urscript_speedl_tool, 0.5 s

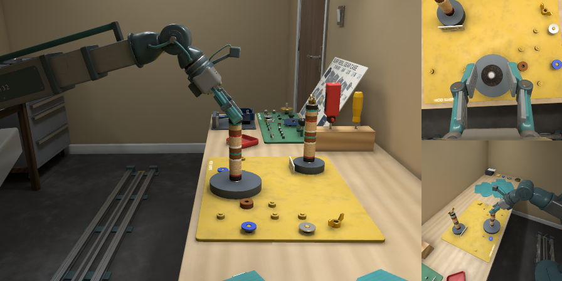R 55 215 890, 60 80 -5, -7 0 -100, 44. Base. Camera 424, -1 30 95, 100 3 0

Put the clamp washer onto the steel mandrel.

speedl(in_tool([-0.023, 0.124, -0.035, 0.00, 0.00, 0.00]), a=5)
rq_move(139)
set_base([0.000, 0.000, 0.000])
